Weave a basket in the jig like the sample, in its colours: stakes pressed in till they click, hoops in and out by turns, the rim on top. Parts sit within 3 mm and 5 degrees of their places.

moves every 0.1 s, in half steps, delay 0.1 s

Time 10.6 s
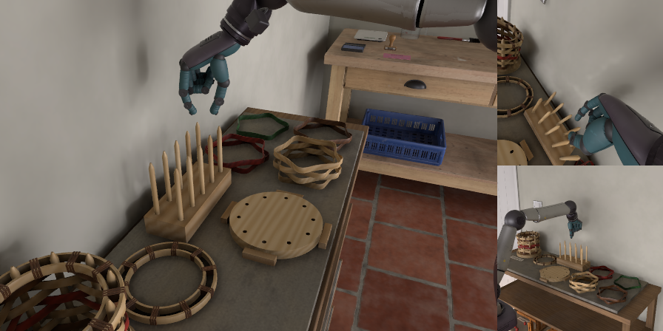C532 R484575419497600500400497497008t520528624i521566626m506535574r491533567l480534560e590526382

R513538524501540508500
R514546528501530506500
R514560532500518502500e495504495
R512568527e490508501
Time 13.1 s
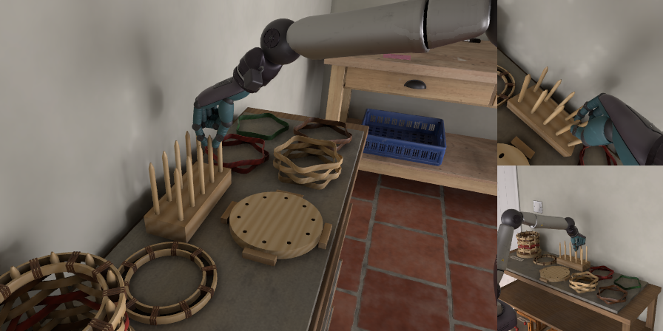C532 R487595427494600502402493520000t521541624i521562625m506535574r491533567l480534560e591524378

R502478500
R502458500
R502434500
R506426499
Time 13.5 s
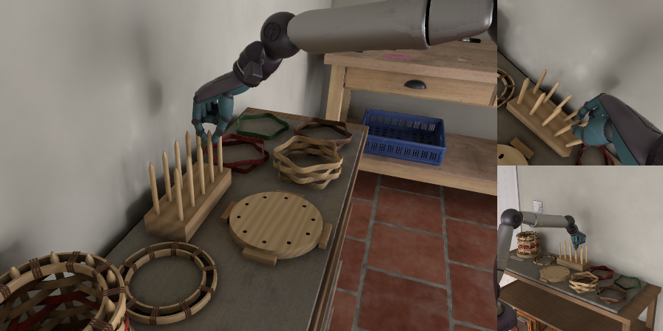C532 R487591427493600502402493520000t521541624i521562625m506535574r491533567l480534560e592524378

R531436488
R561454476
R592474464
R609490457
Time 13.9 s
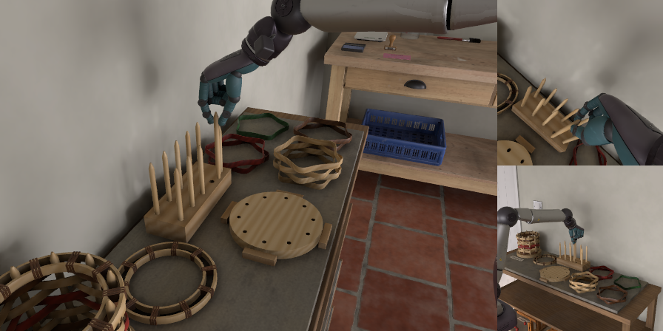C532 R493581424493600502402493520000t521541624i521562625m506535574r491533567l480534560e597520376

R615500453
R616504450
R618506450
R618506450
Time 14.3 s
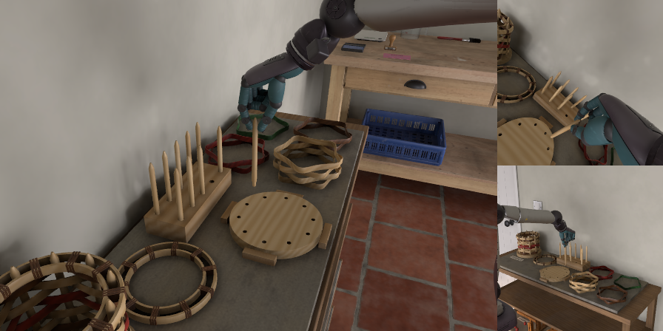C532 R512581416493600502402493520000t521541624i521562625m506535574r491533567l480534560e616512371

R619512452
R613518453
R590528462
R563534473
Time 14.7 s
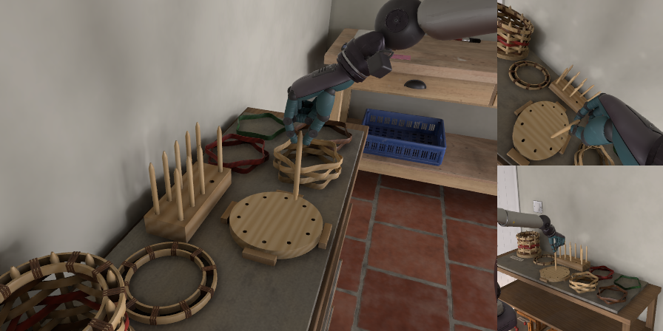C532 R533584406493600502402493520000t521541624i521562625m506535574r491533567l480534560e641509368

R532526486
R513514494
R504504499
R502500502
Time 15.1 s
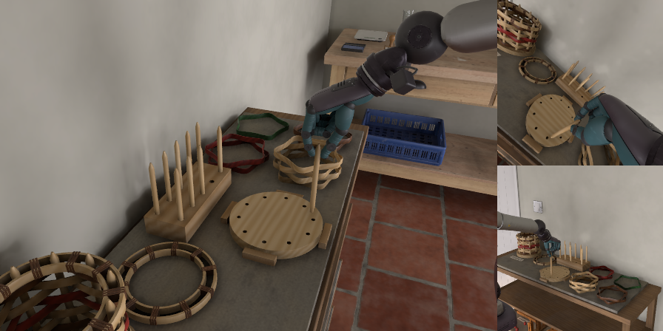C532 R537588404493600502402493520000t521541624i521562625m506535574r491533567l480534560e645509368

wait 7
R500500500
hold
hold
hold
R503504492
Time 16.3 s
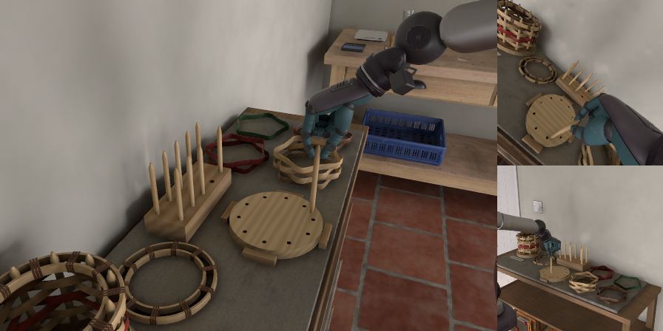C532 R537588404494600502402493520000t521541624i521562625m506535574r491533567l480534560e644509368

R504510485
R504508485
hold
hold
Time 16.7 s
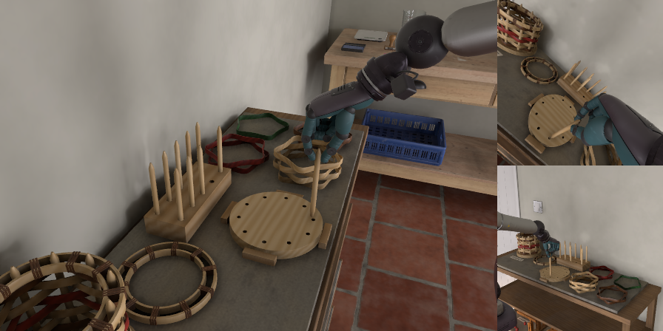C532 R537589402493600502402493520000t521541624i521562625m506535574r491533567l480534560e645509368

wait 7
R504500499
R504502499
R504504499
R502504500
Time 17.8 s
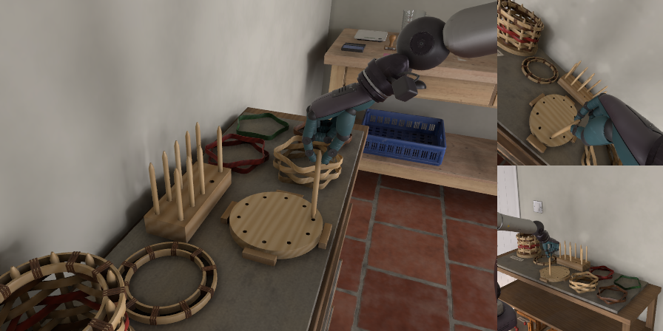C532 R538589402493600502402493520000t521541624i521562625m506535574r491533567l480534560e645509368

R502506500
R502506500
R502508502
R502510502
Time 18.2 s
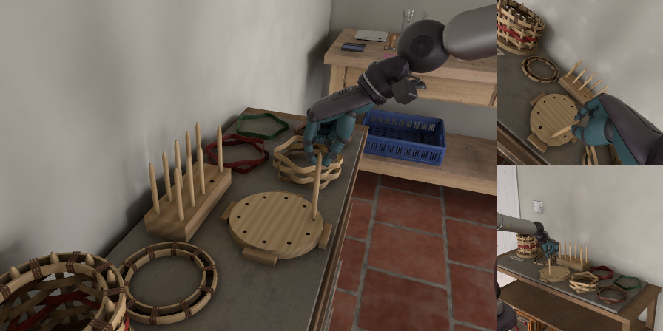C532 R538590402494600502402493520000t521541624i521562625m506535574r491533567l480534560e645509368

R500512502
R502510500
R502506500
hold
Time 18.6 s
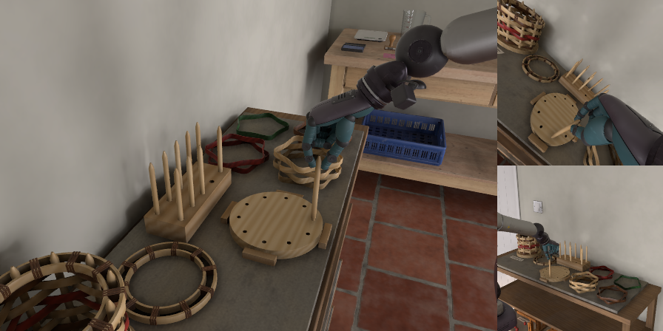C532 R538592402494600502402493520000t521541624i521562625m506535574r491533567l480534560e644509368

hold
Rt502496500i500502500
Rt505498499
Rt506498499i499502500
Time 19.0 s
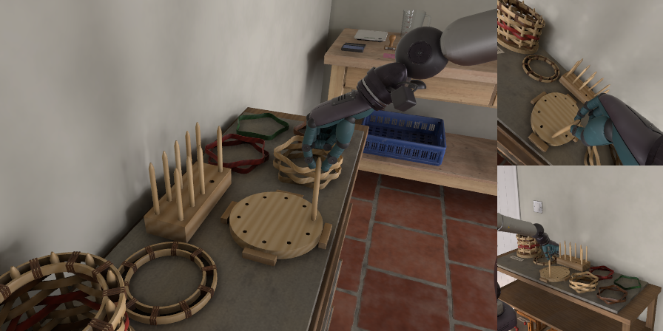C532 R538593402494600502402493520000t522540624i521563625m506535574r491533567l480534560e644509368

Rt503496500i500502500
Rt498495501i500502500
Rt495495501
Rt495495500
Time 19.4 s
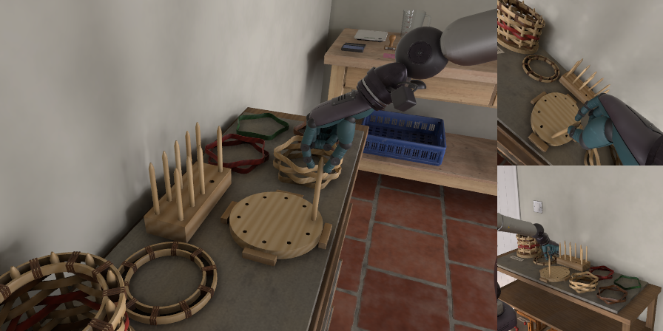C532 R538593402493600502402493520000t525535624i521566625m506535574r491533567l480534560e644509368

Rt497496500
Rt498495500
hold
hold
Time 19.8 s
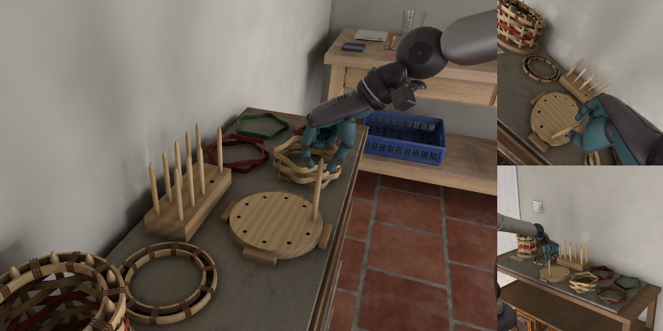C532 R538593402493600502402493520006t520530624i521566625m506535574r491533567l480534560e644509368

hold
hold
hold
hold
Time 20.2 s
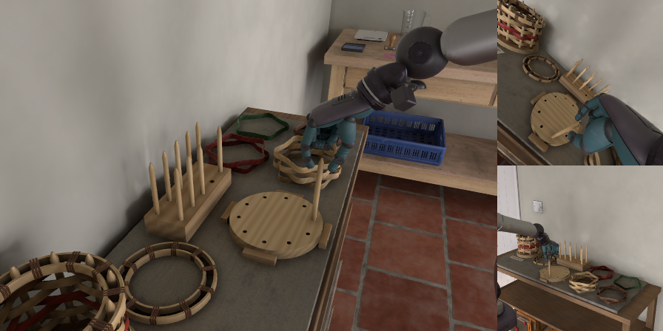C532 R538593402493600502402493520007t520528624i521566625m506535574r491533567l480534560e644509368

hold
hold
hold
hold
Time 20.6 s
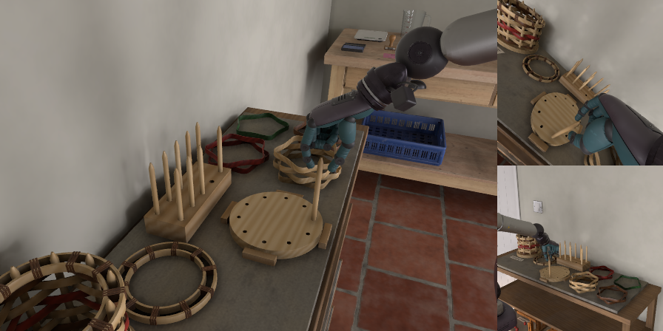C532 R538593402493600502402493520007t520528625i521566625m506535574r491533567l480534560e644509368

hold
hold
hold
hold
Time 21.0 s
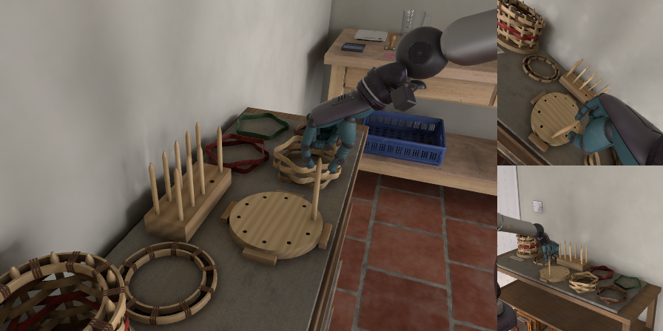C532 R538593402493600502402493520007t520528625i521566625m506535574r491533567l480534560e644509368

hold
hold
R502484502
R504468501
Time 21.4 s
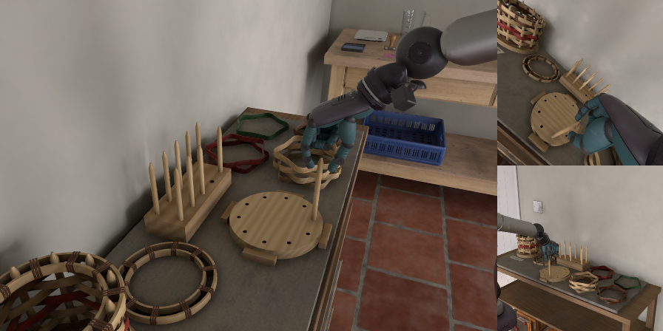C532 R538593402494600502402493520007t520528624i521566625m506535574r491533567l480534560e644509368

R516456498
R526458497
R526474495
R520490497
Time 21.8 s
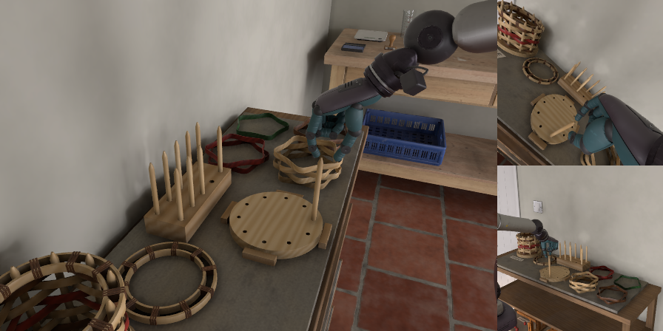C532 R540586402493600502402493520007t520528625i521566625m506535574r491533567l480534560e649510367

R512510498
R506522499
R506530499
R506536499
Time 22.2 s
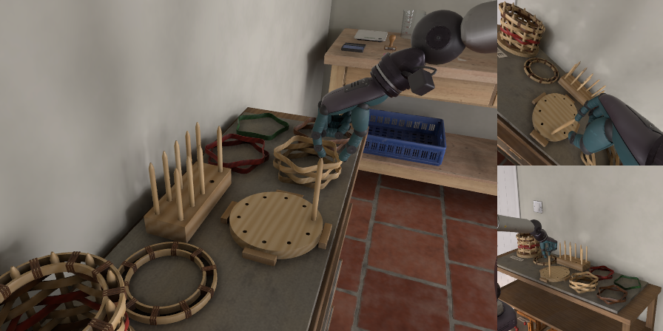C532 R542587401493600502402492520007t520528625i521565625m506535574r491533567l480534560e651510367

R506534499500500498500i500500501
R506534499i500499500
Ri500498500
Ri500498500
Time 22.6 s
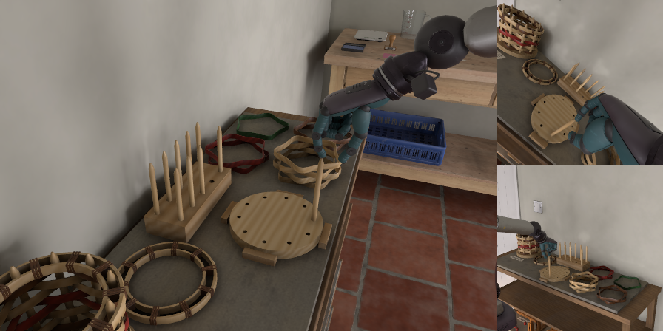C532 R542587401489599502403489521006t520528624i521564624m506535574r491533567l480534560e652510367

hold
Ri500498500
R508520499
R508498499
R486480500i500498500
R448470503i500498500
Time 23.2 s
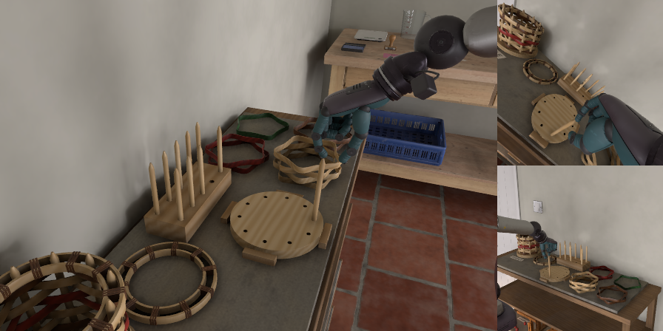C532 R542587401491600502403491520006t520528624i521564623m506535574r491533567l480534560e652510367

R408468506500500498500
R382480508i500501501
R370492507
R366496508i500501501
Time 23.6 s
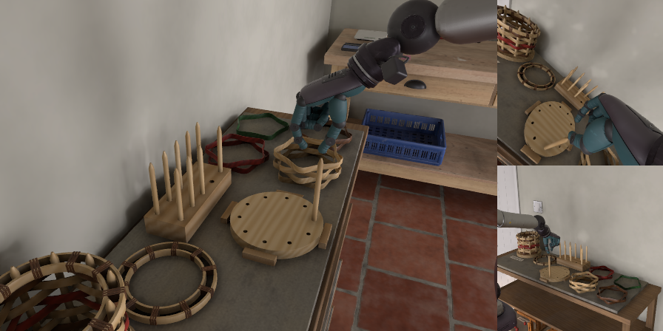C532 R530583402493600501402493520005t520528624i521562623m506535574r491533567l480534560e640509368

R366498508i500502501e368520497
R368498509
R368498507i500502501
R368498509i500502501
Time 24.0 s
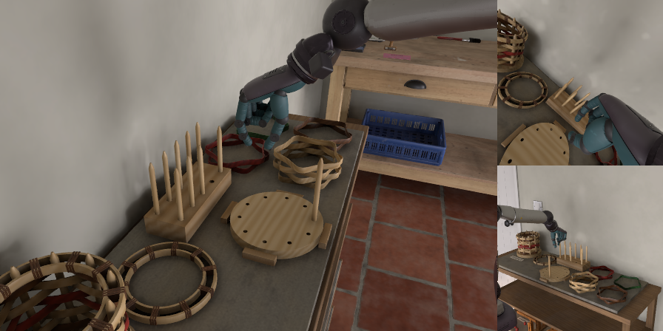C532 R506583403494600501402494520006t520528624i521564625m506535574r491533567l480534560e617512368

R378508508
R394526508
R424546506
R460558503
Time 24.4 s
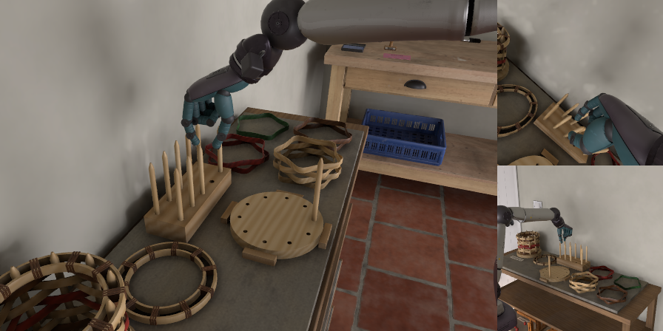C532 R484584405494600501402494520007t520529624i521566626m506535574r491533567l480534560e597520370

R486556502
R500544500
R502530502
hold
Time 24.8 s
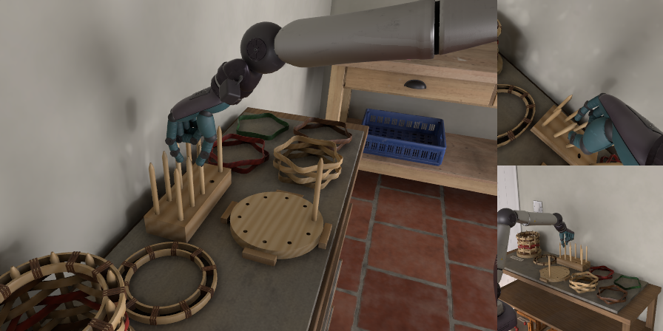C532 R479593405493600501402493520007t520529624i521566626m506535574r491533567l480534560e591524371

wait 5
R504498501
hold
hold
hold
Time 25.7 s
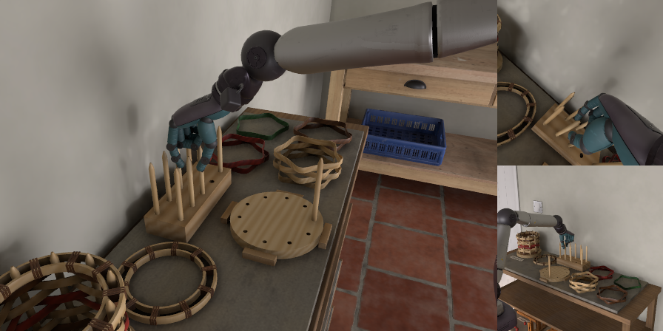C532 R479595405493600501402493520007t520529624i521566626m506535574r491533567l480534560e590524371

Rt499503501i501498500
Ri501497500
Rt499504500i501497500
Rt500506499i500496499
Rt501507499i500496499
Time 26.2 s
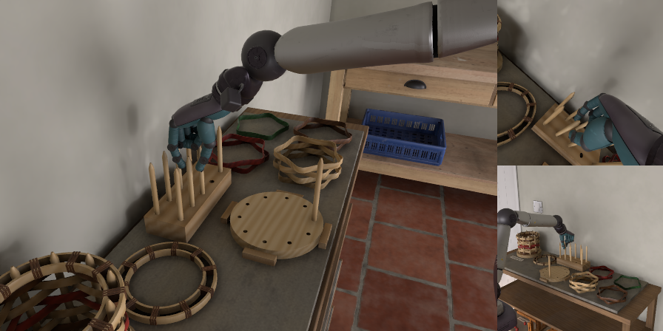C532 R479595405493600501402493520002t519532625i522563626m506535574r491533567l480534560e590524371

Rt501506499i500496499
Rt501506499i500497499
Rt501506499i499497499
Rt501506499
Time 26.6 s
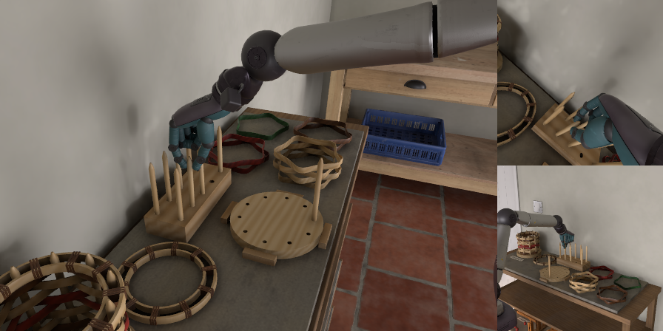C532 R479595405493600501402493520000t520538624i522560625m506535574r491533567l480534560e590524371

Rt501507498
Rt502508498
hold
Rt501508497
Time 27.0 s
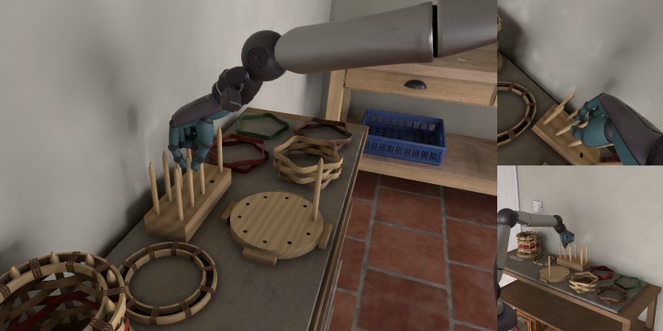C532 R479595405493600501402493520000t520540624i521561625m506535574r491533567l480534560e590524371

hold
R502486502
R504468501
R504446501
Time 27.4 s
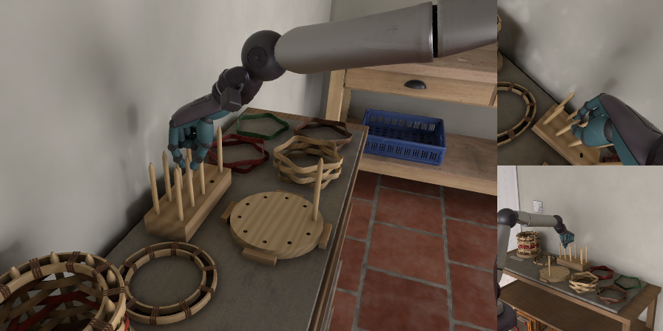C532 R479595405493600501402493520000t521542624i521562625m506535574r491533567l480534560e590524371

R502428502
R520430497
R549442491
R582464483
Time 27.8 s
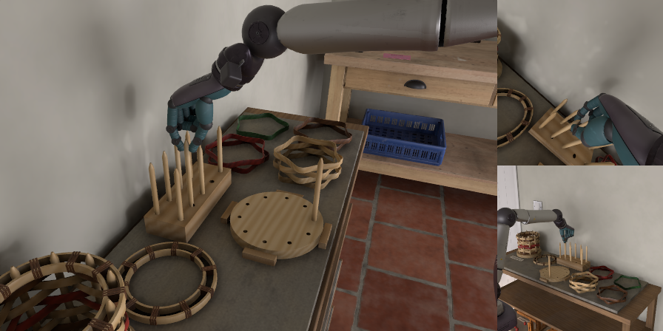C532 R480585405493600502402493520000t521542623i521563625m506535574r491533567l480534560e593523371

R608484478
R620498476
R626502477
R628504477
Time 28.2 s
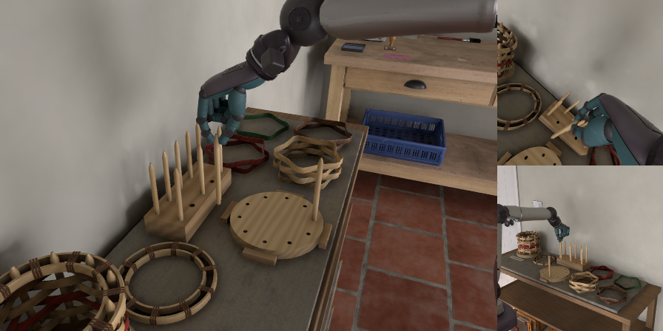C532 R495581402493600502402492520000t521542623i521563625m506535574r491533567l480534560e608515368

R628504475
R626510473
R626514475
R610524479
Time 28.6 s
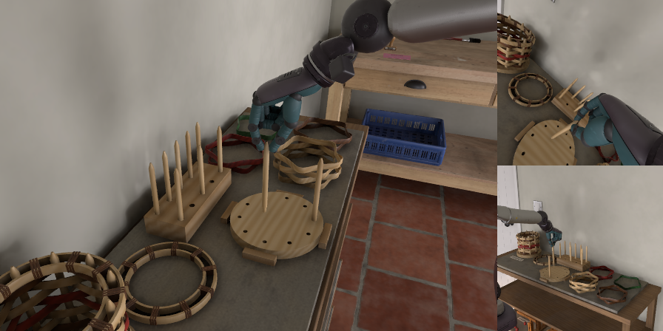C532 R517582397492600502402492521000t521542623i521563625m506535574r491533567l480534560e630510367

R583532485
R551532489
hold
R510508499
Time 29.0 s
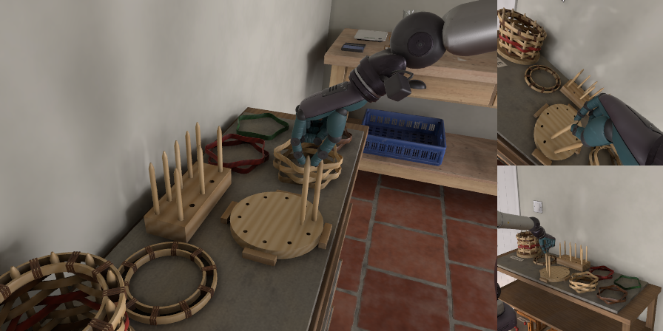C532 R533587394493600501402492520000t521542623i521563625m506535574r491533567l480534560e645509368

hold
hold
hold
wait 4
R509506493501500504500
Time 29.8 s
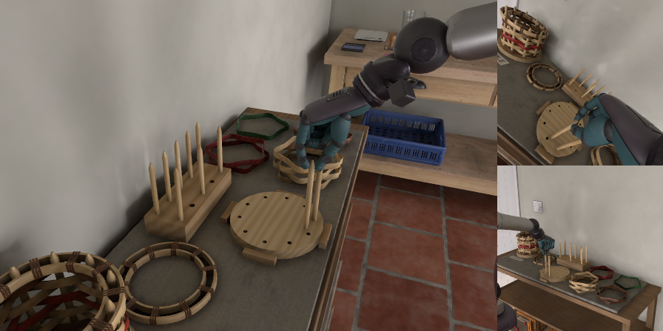C532 R533588394493600501402493520000t521542623i521563625m506535574r491533567l480534560e645510368

R514510486499500508500
R514510486
hold
hold
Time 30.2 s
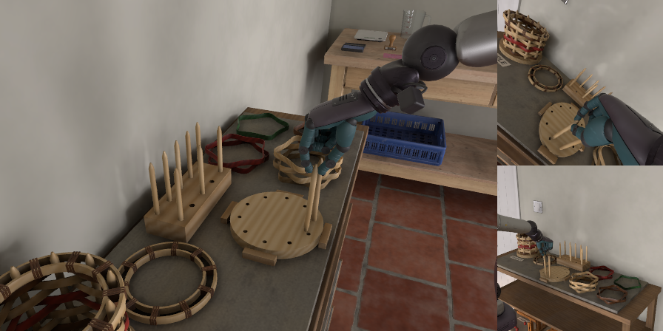C532 R535589392489599501403489520000t521542623i521563625m506535574r491533567l480534560e648510368

hold
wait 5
R503504504
R505504505
R505504507
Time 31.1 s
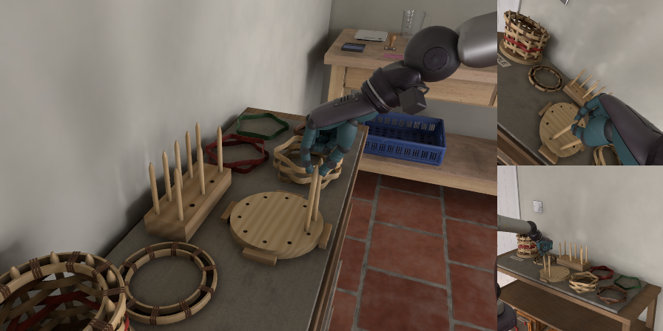C532 R535589392489599501403489520000t521543623i521563625m506535574r491533567l480534560e648510368

R505506505
R504510503
R502512502
R502510502
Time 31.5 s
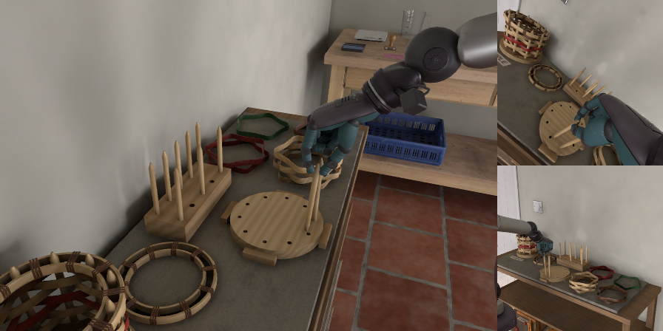C532 R536590392489599501403489520000t521543623i521563625m506535574r491533567l480534560e649510368

R502510502
R502498502500500500500
hold
hold
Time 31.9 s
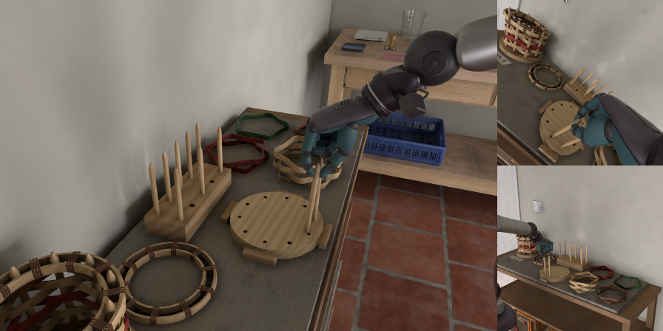C532 R536590393489599501403489520000t521543623i521563625m506535574r491533567l480534560e648510368

hold
hold
hold
R500502502
